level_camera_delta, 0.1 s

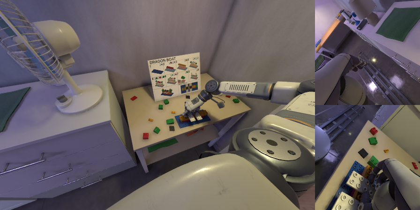R 208 553 404, 1 100 0, -96 1 -27, 16, tips 17 25 107, 18 67 108, 6 45 63, -10 42 56, -22 41 51. L -344 77 41, -1 100 -6, 100 2 4, 96, tips 15 12 123, 21 -106 124, 4 -106 125, -13 -107 122, -28 -104 102. Base. Head -29 48. Camera 599, 0 74 67, 100 0 0

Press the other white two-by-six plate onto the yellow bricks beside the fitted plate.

R501506500500500500485t500504498i501494498m500500501r500500500l501499501 L500500501 B500500500 E500500
